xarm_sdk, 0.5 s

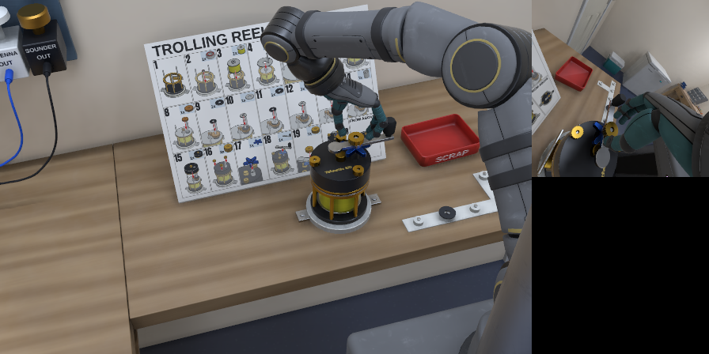R 491 65 1005, 0 0 -100, -35 -94 0, 31, tips 13 17 105, 20 61 105, 5 61 105. Base. Camera -220 350 1658, 70 -13 -70, -23 -97 -6
arm.set_servo_cartesian([490.8, 64.7, 1004.5, 179.9, -0.2, -20.3])
arm.set_gripper_position(330)
arm.move_thumb(12.8, 17.3, 105.0)
arm.move_index(20.3, 61.5, 105.3)
arm.move_middle(5.3, 61.0, 105.3)
base.move(0.0, 0.0, 0.0)

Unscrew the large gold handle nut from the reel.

arm.set_servo_cartesian([490.4, 65.1, 992.8, 179.9, -0.2, -20.3])
arm.move_thumb(13.0, 17.4, 105.0)
arm.move_index(20.3, 61.5, 105.4)
arm.move_middle(5.2, 61.1, 105.3)
base.move(0.0, -0.1, 0.0)
